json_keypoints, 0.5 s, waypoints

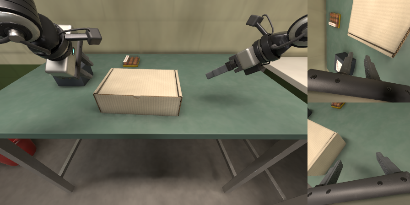R 520 -225 109, 53 46 -72, 63 -78 -4, 88. L 480 204 137, 67 0 -74, -74 2 -67, 30. Base. Head 0 41. Camera 124 0 311, 75 0 -66, 0 -100 0
{"right": {"points": [456.8, -280.7, 195.1, 486.0, -183.4, 111.4, 553.7, -267.6, 106.9]}, "left": {"points": [399.3, 204.4, 225.9, 461.0, 204.5, 120.0, 498.1, 203.4, 153.4]}, "base": [0.0, 0.0, 0.000], "head": [-0.001, 0.719]}

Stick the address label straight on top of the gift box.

{"right": {"points": [450.5, -285.6, 199.1, 481.1, -189.7, 114.3, 546.4, -275.8, 109.5]}, "left": {"points": [407.2, 322.7, 170.1, 495.6, 322.0, 85.2, 522.1, 321.4, 127.5]}, "base": [-0.1, -0.1, 0.000]}
